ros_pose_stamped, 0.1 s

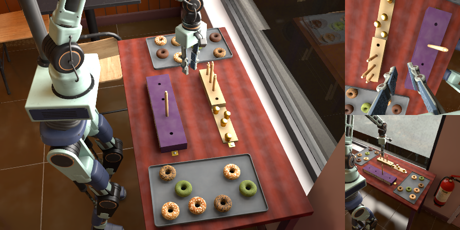R 450 85 213, -1 -1 -100, -78 -62 1, 30. Base. Camera 359 -908 1113, 2 64 -76, 100 -4 -1
pose: {position: {x: 0.4497, y: 0.0849, z: 0.2134}, orientation: {x: 0.901, y: -0.434, z: -0.001, w: 0.007}}
gripper: {position: 0.0297}
base: {forward: 0.0000, left: 0.0000, turn_left: 0.000}

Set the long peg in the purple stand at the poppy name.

pose: {position: {x: 0.4870, y: 0.1205, z: 0.2094}, orientation: {x: 0.901, y: -0.433, z: -0.002, w: 0.003}}
base: {forward: 0.0000, left: -0.0002, turn_left: 0.000}
